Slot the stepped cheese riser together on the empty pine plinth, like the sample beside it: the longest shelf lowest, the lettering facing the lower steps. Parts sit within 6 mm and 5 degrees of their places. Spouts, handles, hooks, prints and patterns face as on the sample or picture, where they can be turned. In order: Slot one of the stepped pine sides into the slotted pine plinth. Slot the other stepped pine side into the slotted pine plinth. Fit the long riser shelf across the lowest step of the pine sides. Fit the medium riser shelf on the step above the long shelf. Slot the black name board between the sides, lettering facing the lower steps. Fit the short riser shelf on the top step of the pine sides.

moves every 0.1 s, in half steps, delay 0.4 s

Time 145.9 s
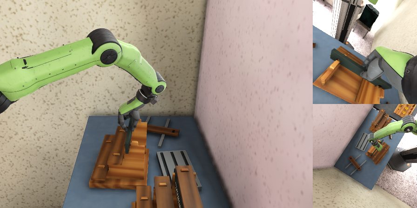C527 R478651494504600502400504500006t514534624i522555625m508555626r490543555e462559456

R500504497
R500504493
R500504493500500503500
R499506494
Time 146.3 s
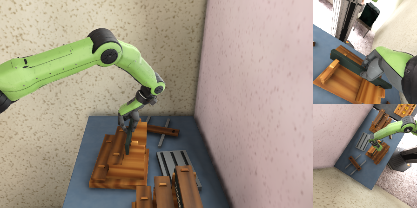C527 R477652495505600502400505500006t515534624i524554625m508555626r490543555e462559457

R498506499500498500500
hold
R498506499
hold
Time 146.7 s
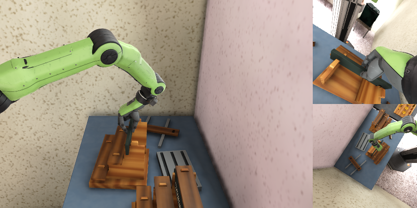C527 R477652495505600502400505500006t515534624i524554625m508555626r490543555e462559456

hold
hold
R497506498
R498508499498500499500
R501508498
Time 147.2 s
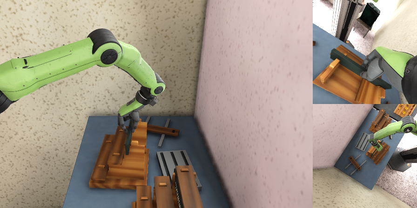C527 R477653495505600503400505500006t515534624i524554625m508555626r490543555e462559456

R501506498
R498506499
R498508499
R498510499500500500500
hold
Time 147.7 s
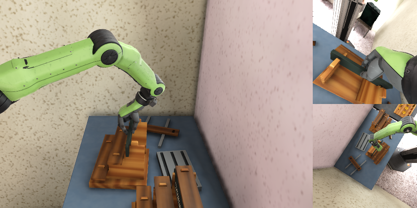C527 R478654495506600502400506500006t515534624i524554625m508555626r490543555e462559457

hold
R500506500t503522491i497490495
hold
R500508500
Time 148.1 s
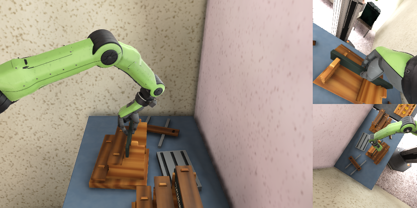C527 R478654494506600502400506500006t515534624i524554625m507554625r490543555e462560457

R498508499
R497508500500500500500
R499510502
hold
R500510500
hold
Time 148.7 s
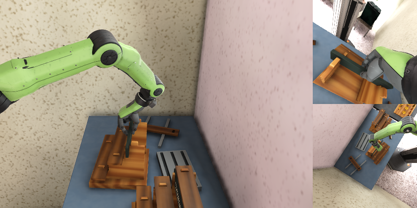C527 R477655494507600502400507500006t515533624i524554624m507554625r490543555e462560457

Ri498491497
hold
hold
hold
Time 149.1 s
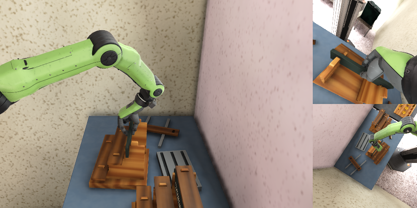C527 R477655495507600502400507500006t516533624i524554624m507554625r490543555e462560457

R500506500498500499500
hold
R497508500
R498508499
R500510497
hold
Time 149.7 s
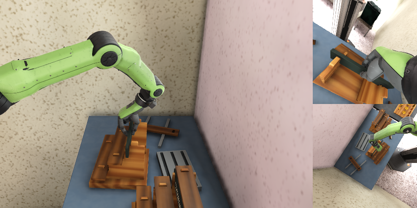C527 R478655495507600502400507500006t516534624i524554625m507554625r490543555e462561457

R498510499501500498500t501522492m498492496
hold
hold
hold
R500506500
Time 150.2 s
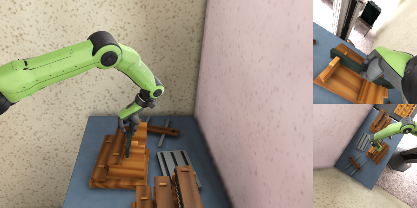C527 R478656495507600502400507500006t516533624i524554625m507554625r490543555e462561457

R501506498
R500508497
Rt500523491
R498508499
R499510502500500497500
hold
R500510500
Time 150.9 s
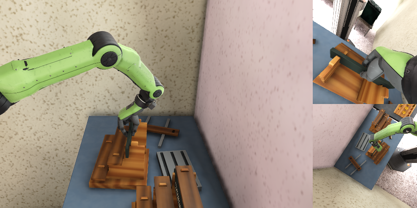C527 R477657495507600503400507500006t516533624i524554625m506554625r490543555e462561457

R500508497
hold
hold
hold
hold
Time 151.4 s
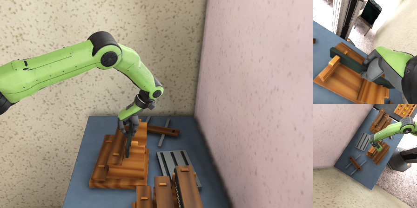C527 R478657495508600503400508500006t516533624i524554625m506554625r490543555e462561458

hold
R500504500
R498506499e499508502
R498508499e499510502
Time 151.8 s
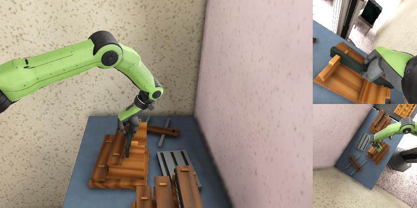C527 R478658495509600502400509500006t515534624i524554625m506554625r490543555e462561458

R500510500e500512500
R500510500e499512502
R500512497e500512500
R498514496e502512501
R499516494e502514501
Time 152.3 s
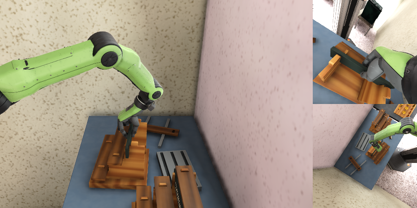C527 R478659495509600503400509500006t515534624i524554625m506554625r490543555e462562458

R499516494e502516501
R500514497e500512500
R498512499e499512502
R500512497
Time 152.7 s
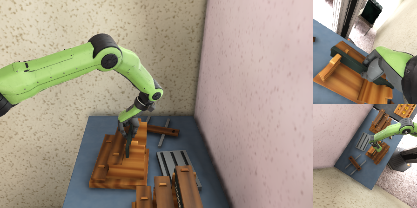C527 R478660495509600503400509500006t514534623i524554625m506554625r490543555e462563458

R500512497
hold
R500510497
hold
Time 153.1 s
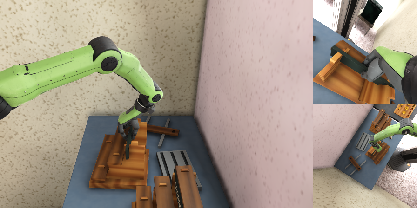C527 R478662495509600503400509500006t513534623i524554625m506554625r490543555e462565458

hold
R498506499
R500504500t503517494i498493497m500495498
Rt501506498i499498499m500498499
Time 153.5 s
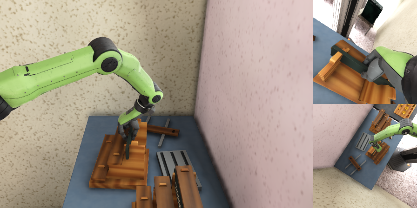C527 R478662495509600503400509500006t513534623i524554625m506554625r490543555e462566458

Rt500499500i500501500m500501500
Rt500498500i500502500m500502500
R500502500t500497500i500503500m500503500
Rt500497500i500504500m500504500
Rt501489500i501514500m500514500r500498504
Rt501492500r500497506
Rt501496500i500509500m500509500r500497507
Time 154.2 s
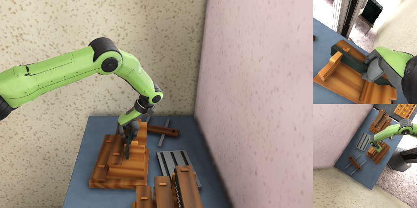C527 R478663495509600502400509500010t513531624i523556625m506556625r490543555e462566458

Rr500499506
Rr500500504
Rr500501503
hold
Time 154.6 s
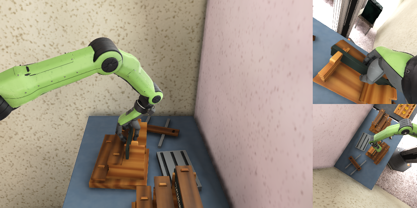C527 R478663495509600502400509500031t514523624i524568625m506568625r490541559e462566458

Rr500500501
hold
R500498500
R500488500500500503500
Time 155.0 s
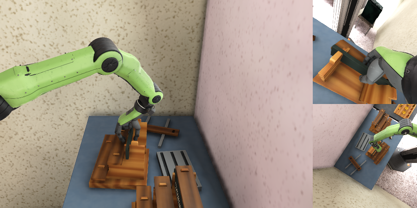C527 R478663495509600502400509500033t514523624i524571625m506571625r490540566e462566458

R500474500501502506500t501495500i500505500m500505500
R500454500498502509500t501486500i500514500m500514500
R500438503498504509500t500484500i500516500m500516500
R501438508498516506500
R502448511500528500500t500495500
R503464512501530498500m500501500
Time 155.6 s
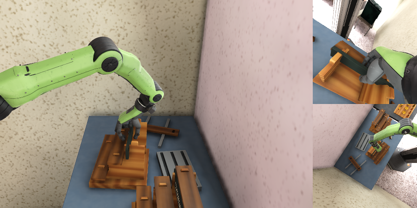C527 R478660495507600503400507501036t515522624i524572625m506572625r490540566e462565457

R503476512501526498500
R503486510500518497500
R502490507500512500500
R500496503500506500500
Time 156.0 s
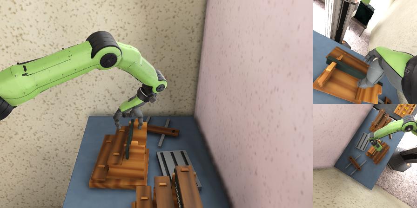C527 R478648496504600501401503512067t515506624i524588625m506588625r490540566e462559452

hold
R500500500
hold
B501500500
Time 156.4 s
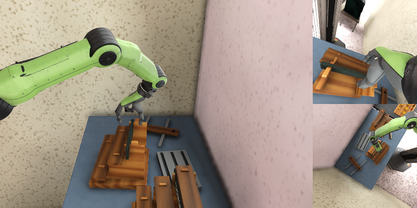C527 R479644498505600501404505526067t515506624i524588625m506588625r490540566e462557449

B508500501
B521500503
B536500505
B548500507
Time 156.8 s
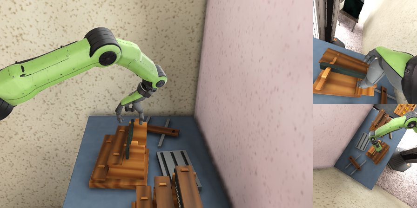C527 R479644498505600501404505527067t515506624i524588625m506588625r490540566e462557449

B556500508
B560501508
B559501508
B554500506
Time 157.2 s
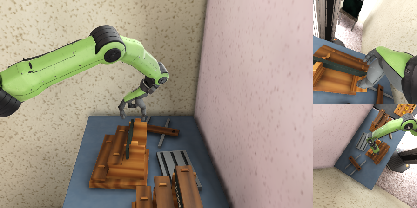C527 R482643509506600502404505526067t515506624i524588625m506588625r490540566e465557457

B544500504
B531500504
B516500503
hold
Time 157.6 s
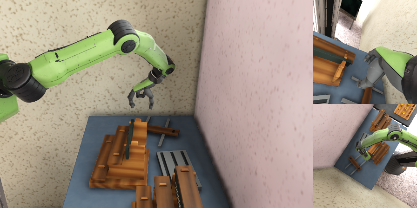C527 R489644537505600501403505524067t515506624i524588625m506588625r490540566e473557483

hold
hold
hold
hold
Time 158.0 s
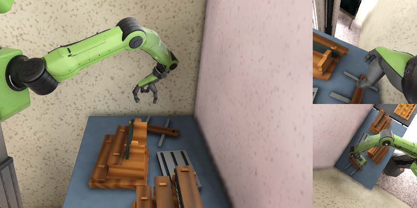C527 R492644549505600501403505523067t515506624i524588625m506588625r490540566e478557498

hold
hold
R502498501501506498500
R504500505500514497500
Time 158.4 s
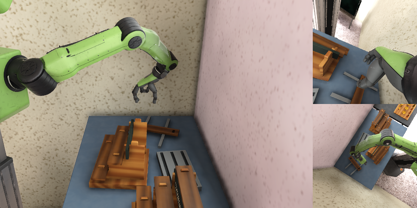C527 R492644548505600501403505523067t515506624i524588625m506588625r490540566e478557498

R507502510500524497500
R509502514501532496500
R511504518502542494500
R513506522502550494500
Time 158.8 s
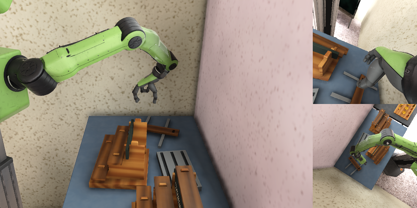C527 R492644548506600501404505526067t515506624i524588625m506588625r490540566e478557497

R518506526504554495500
R519508529502556497500
R517508527504556498500
R519508529504554498500
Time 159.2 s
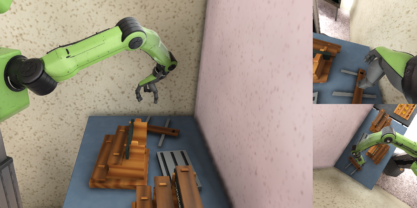C527 R495645551509600499414508550067t515506624i524588625m506588625r490540566e479556494

R519508529506554499500
R517510530506554499500
R519510531507556500500
R519510531509554502500
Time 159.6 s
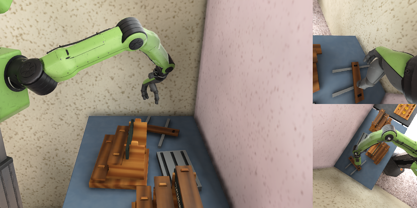C527 R499646557511599497442509581067t515506624i524588625m506588625r490540566e479555491

R519510531510554500500
R517510530512552501500
R515510526512546501500
R515510521510536503500
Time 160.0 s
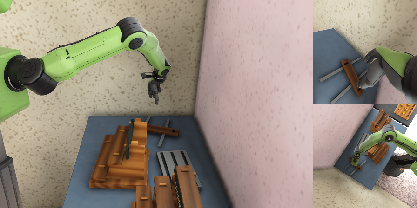C527 R503648564509600497479505598067t515506624i524588625m506588625r490540566e479555491

R511506515507526500500
R507504510504516501500
R502502504503508500500
hold
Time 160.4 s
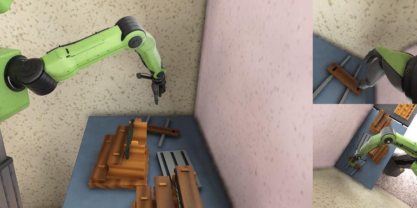C527 R507651570508600502515497599067t515506624i524588625m506588625r490540566e478555495

R498498499500500500500
hold
R500500500
hold
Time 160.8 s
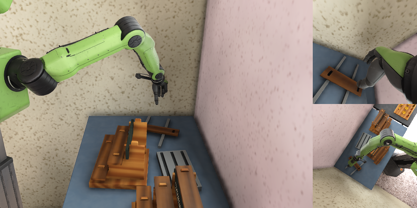C527 R508652572508600504525494597067t515506624i524588625m506588625r490540566e477556497

R500506500e500508500
R500518500e500518500
R500532500e500532500
R499546502e499542504
R499554502e500548507
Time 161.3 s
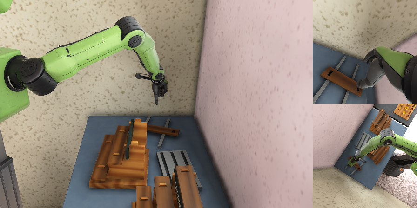C527 R508652572508600504525494597067t515506624i524588625m506588625r490540566e477556497

R499552502e499548504
R502548501e500546503
R502548501e500546503
R500546500e500544500
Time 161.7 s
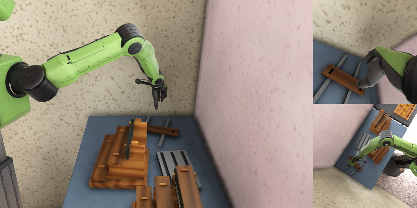C527 R508660571508600504525494597067t515506624i524588625m506588625r490540566e477562497

R499546502e500544500
R499546502e500544500
R500548500e499546502
R500548500e500546500
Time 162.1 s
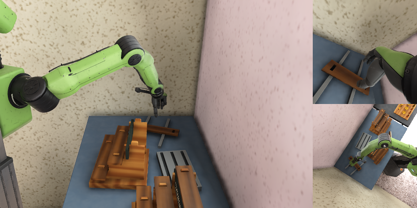C527 R508670571508600503525495597067t515506624i524588625m506588625r490540566e477572498

R502546501e500546500
R502538501e500542497
R499526502e500534493
R500512500e501516496
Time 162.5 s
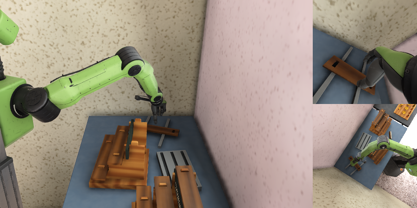C527 R508680571508600503525495597067t515506624i524588625m506588625r490540566e477582498

hold
hold
hold
hold
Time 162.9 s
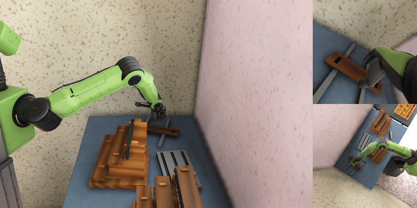C527 R508688572508600504525494597067t515506624i524588625m506588625r490540566e477591497

R497510500498500499500
R496520502495500496500
R498528503494500495500
R498530503494500495500
R499528502494500495500
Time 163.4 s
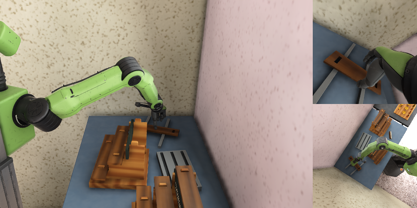C527 R508687572508600504525494597067t515506624i524588625m506588625r490540566e477592497

R499522502495500496500
R500512500
R498504499
hold
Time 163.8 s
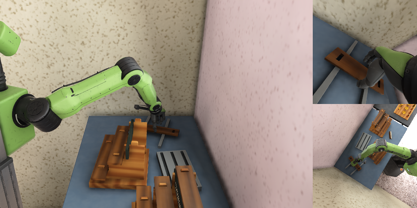C527 R508693572511599500525497597067t515506624i524588625m506588625r490540566e476593502

hold
Rt500506500i500494500m500496500
Rt500507500m500495500
Rt500507500i500494500m500495500
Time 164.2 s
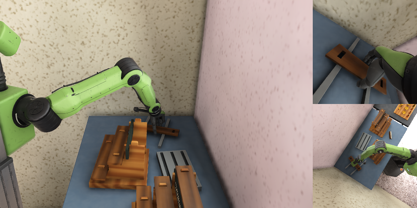C527 R508696572512599498525499597067t515506624i524588625m506588625r490540566e476595504

Rt500505500i500494500m500495500
Rt500504500m500495500
Rt500499500i500500501m500495500
Ri500500501m500500501
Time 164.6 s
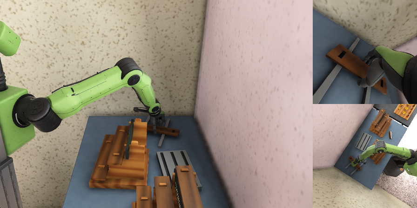C527 R508696572512599498525499597057t515511624i524583625m506584625r490540566e476595504

Rt501511499i500495499m500496499r500500499
Rt501523497i499489498m500492498r500500497
Rt502528494i499486497m500487496
Rt502527495r500500497
Rt502528494i499485498m499485496r500500497
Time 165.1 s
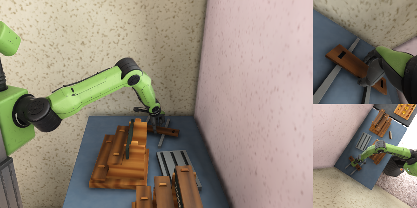C527 R508696572512599498525499597053t515512624i524580626m506579626r490540566e476595504

Rr500500497
Rm499486497r500500497
hold
R500498500r500501497
